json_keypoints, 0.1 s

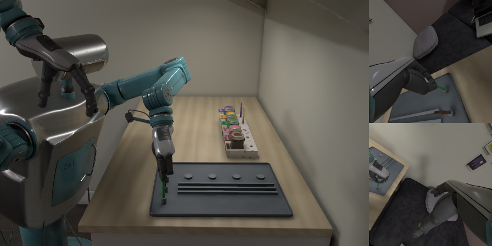R 445 -314 360, 0 0 -100, 100 0 0, 96, tips 15 -12 123, 21 106 124, 4 106 125. L 542 -77 92, 0 0 -100, -60 80 0, 0, tips 15 -41 124, 16 -56 125, 7 -43 72. Base. Camera 880 -840 566, -32 88 -36, 94 34 0
{"right": {"points": [444.7, -313.7, 479.9, 386.6, -313.8, 359.9, 502.6, -313.7, 359.9], "thumb": [15.0, -12.0, 123.1], "index": [21.2, 105.6, 124.3], "middle": [4.1, 106.3, 125.3]}, "left": {"points": [542.1, -77.5, 211.9, 536.1, -69.3, 92.0, 548.0, -85.3, 91.9], "thumb": [15.4, -40.8, 123.9], "index": [16.2, -55.5, 124.7], "middle": [6.6, -43.3, 72.3]}, "base": [0.0, 0.0, 0.000]}

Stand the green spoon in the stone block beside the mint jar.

{"right": {"points": [444.5, -313.7, 480.0, 386.5, -313.8, 360.0, 502.5, -313.8, 360.0]}, "left": {"points": [542.5, -76.9, 227.6, 536.4, -68.7, 107.6, 548.4, -84.7, 107.5], "thumb": [16.4, -49.8, 121.1], "index": [17.8, -47.1, 121.8], "middle": [6.6, -43.3, 69.4]}, "base": [0.0, -0.1, 0.000]}
